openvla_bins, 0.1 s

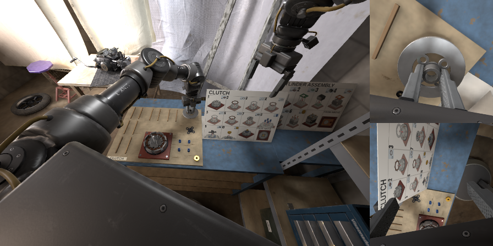R 280 -143 453, 0 62 79, 36 74 -58, 110. L 39 -82 825, 0 61 79, 96 -22 17, 26. Base. Head 24 52. Camera 670, 0 -62 -79

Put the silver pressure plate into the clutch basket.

128 128 128 128 128 128 255 120 119 116 128 128 128 0 128 128 128 128 128
